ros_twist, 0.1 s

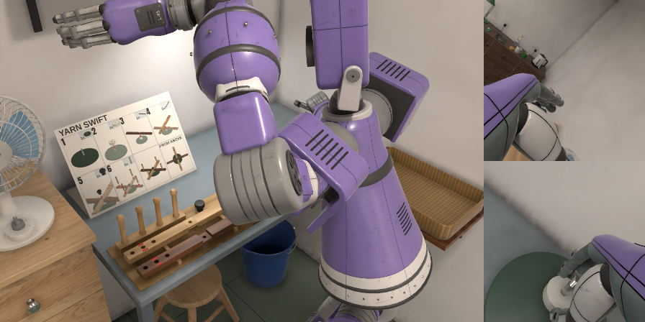R 378 -642 47, 10 -2 -99, 1 -100 2, 38, tips 15 25 123, 25 77 126, 6 78 126, -10 42 56. L 334 356 785, 98 -7 -20, -6 -100 6, 96, tips 15 12 123, 21 -106 124, 4 -106 125, -13 -107 122. Base. Camera -285 824 1014, 47 -67 -57, -82 -58 0

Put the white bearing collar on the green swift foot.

right_twist: {linear: {x: 0.016, y: 0.060, z: 0.001}, angular: {x: 0.00, y: 0.00, z: 0.00}}
right_gripper: {position: 0.023}
right_thumb: {thumb_x: -0.004, thumb_y: 0.022, thumb_z: -0.013}
right_index: {index_x: 0.002, index_y: 0.021, index_z: 0.012}
right_middle: {middle_x: 0.000, middle_y: 0.022, middle_z: 0.013}
right_ring: {ring_x: 0.000, ring_y: 0.000, ring_z: 0.000}
left_twist: {linear: {x: 0.000, y: 0.000, z: 0.000}, angular: {x: 0.00, y: 0.00, z: 0.00}}
left_gripper: {position: 0.096}
left_thumb: {thumb_x: 0.000, thumb_y: 0.000, thumb_z: 0.000}
left_index: {index_x: 0.000, index_y: 0.000, index_z: 0.000}
left_middle: {middle_x: 0.000, middle_y: 0.000, middle_z: 0.000}
left_ring: {ring_x: 0.000, ring_y: 0.000, ring_z: 0.000}
cmd_vel: {linear: {x: 0.000, y: 0.000}, angular: {z: 0.00}}
